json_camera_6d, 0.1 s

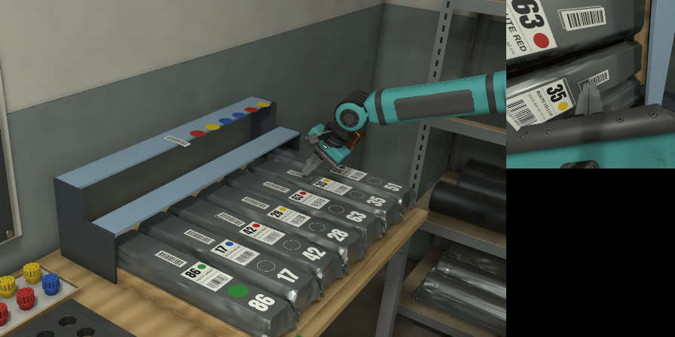R 147 4 1611, -45 64 62, -68 -69 22, 0. Camera 782, 5 -90 -43
{"arm": {"position": [0.147, 0.004, 1.611], "rotation": [-0.574, 0.324, -0.752, -0.684, -0.694, 0.224], "gripper": 0.000}}

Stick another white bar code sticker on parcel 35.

{"arm": {"position": [0.144, 0.004, 1.613], "rotation": [-0.574, 0.320, -0.753, -0.758, -0.555, 0.343], "gripper": 0.014}}
